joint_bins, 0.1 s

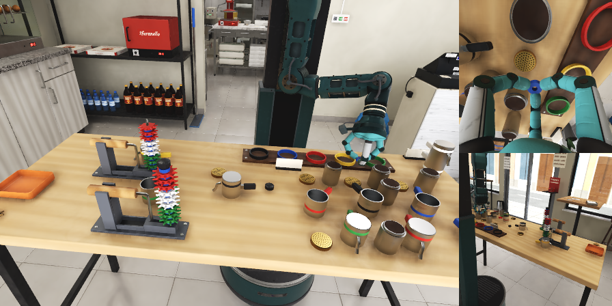R joints -64 -9 111 -40 -94 -104, 254 200 71, 0 1 -100, -95 31 0, 18, tips 0 -18 136, 15 9 136, -14 8 136. Torso joints 839. Base. Camera 1001 -203 521, -86 -2 -51, -4 100 3

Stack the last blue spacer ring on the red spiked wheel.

139 125 144 127 119 118 6 128 128 128 128 128 128 128 128 128 128 128 128 128
